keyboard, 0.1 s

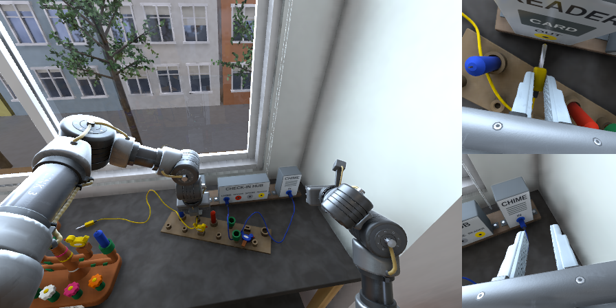R 286 439 433, 18 57 80, 98 -15 -12, 30. L -135 606 477, -4 95 31, 99 0 12, 15. Base. Camera 659, 0 57 82, 100 0 0

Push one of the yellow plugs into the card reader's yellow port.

L> w1 x15
